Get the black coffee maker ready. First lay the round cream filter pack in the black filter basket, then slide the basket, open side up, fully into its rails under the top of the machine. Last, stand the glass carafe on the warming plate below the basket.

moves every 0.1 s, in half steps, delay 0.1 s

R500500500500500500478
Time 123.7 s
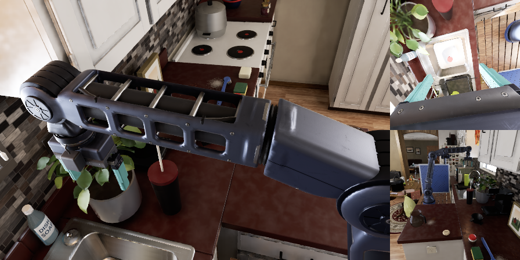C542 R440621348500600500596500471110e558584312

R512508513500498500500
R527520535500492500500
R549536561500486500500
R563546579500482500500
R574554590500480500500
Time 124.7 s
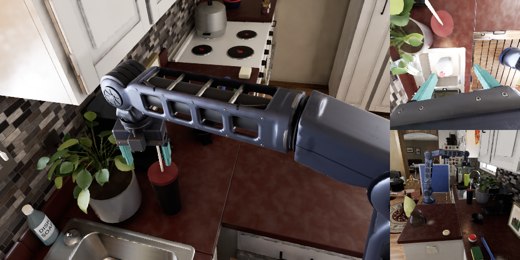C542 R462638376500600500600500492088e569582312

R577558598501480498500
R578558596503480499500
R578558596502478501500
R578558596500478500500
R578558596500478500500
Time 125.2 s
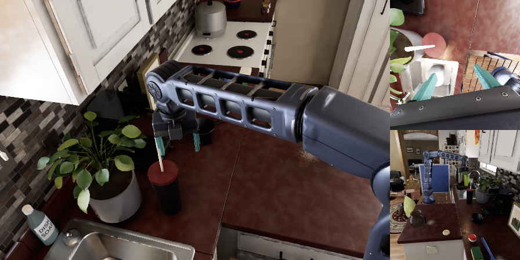C542 R479651397500600500600500509088e572582313

R578558596501480498500
R578558596501480498500
R578558596500480500500
R578556596500478500500
R580558597502478501500e478508534
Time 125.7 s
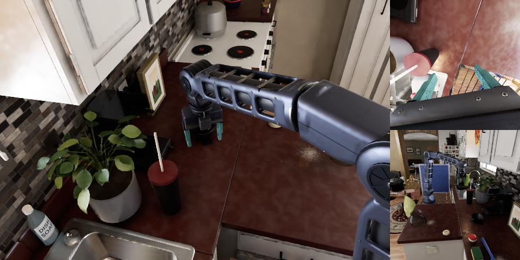C542 R496664418500600499597500525088e570582318

R578558596502478501500
R578558596500478500500
R578558596501480498500
R577558598501480498500
R578558596502480501500
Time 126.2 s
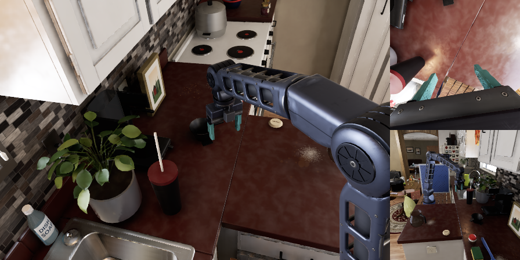C542 R514677439500600499592500540088e565585328

R578558596500478500500
R578558596500478500500
R578558596501478498500
R578558596502480501500e479530578
R578558596502480501500
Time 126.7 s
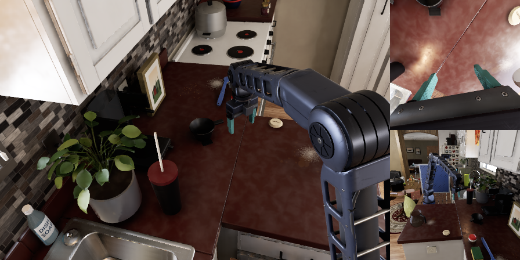C542 R531689460500600499584500555088e561589344

R578558596502480501500
R578558596501478498500
R578558596501478498500
R578558596500478500500
R578558596500480500500
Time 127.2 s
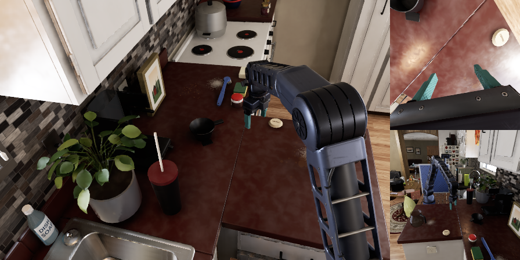C542 R548702481500600500574500568088e559597363

R578558596502480501500
R578558596502478501500e517558593
R580558597502478501500
R576558595500478500500
R575556593500480500500
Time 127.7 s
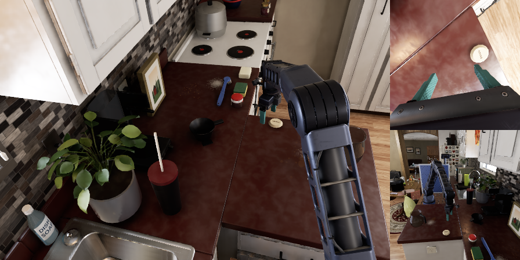C542 R566715502500600500562501579088e562609383

R565550580500482500500
R552538564503486499500
R533524541
hold
R506504507500498500500
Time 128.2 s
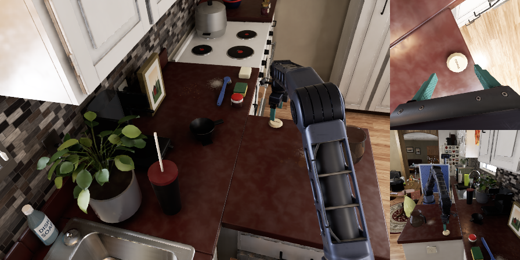C542 R578724517500600500553500585088e569622399

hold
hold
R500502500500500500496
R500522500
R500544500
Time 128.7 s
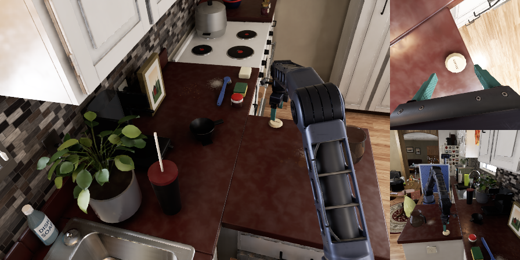C542 R578725517500600500552500585088e569622400

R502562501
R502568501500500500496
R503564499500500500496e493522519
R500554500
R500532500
